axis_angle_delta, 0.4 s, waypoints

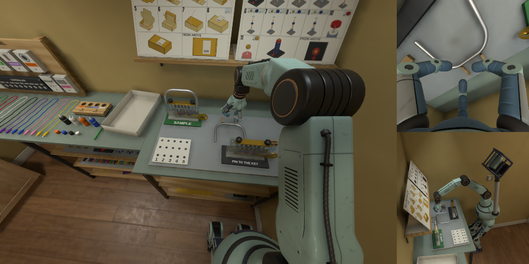R 581 76 118, 0 0 -100, 93 38 0, 39, tips 0 -30 134, 23 13 133, -23 13 133. Base. Camera 47 217 665, 60 6 -80, 10 -100 0

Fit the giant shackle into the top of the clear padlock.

position: 2.0 0.2 -6.3; rotation: -0.01 -0.01 1.00 33.0; gripper: 2.9; thumb: 0.0 0.2 -0.1; index: -0.1 -0.1 0.1; middle: 0.1 -0.1 0.1
base: 0.0 0.0 0.0
